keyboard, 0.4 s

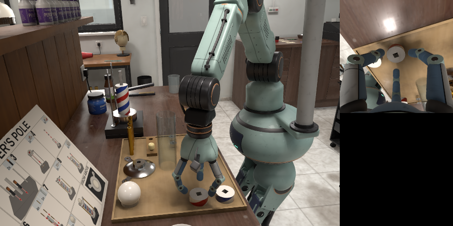R 60 436 555, 0 100 -1, -76 1 65, 60, tips 0 -38 147, 33 19 146, -33 19 147. Base. Camera 494, -1 39 92, 100 3 0

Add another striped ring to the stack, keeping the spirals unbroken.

> d1 f27 x1
